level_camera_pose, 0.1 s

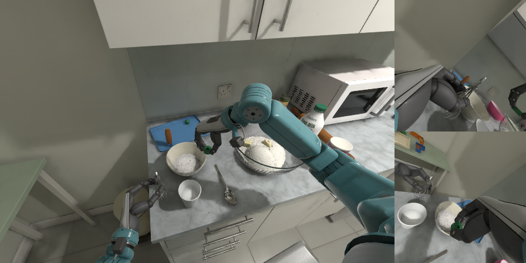R 32 375 347, 0 100 0, -84 0 55, 19, tips 16 29 125, 21 62 125, 4 63 126. L -128 453 261, 71 1 70, 70 -1 -71, 17, tips 15 -29 124, 21 -59 125, 4 -63 125. Base. Head -22 41. Camera 558, 0 66 76, 100 0 0
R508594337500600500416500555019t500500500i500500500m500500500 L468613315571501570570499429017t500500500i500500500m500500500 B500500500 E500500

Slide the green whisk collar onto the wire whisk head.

R499593332500600501407499536003t500508498i499496499m500495498 L468616316571499570570501429002t501476492i499515494m500512494 E501500
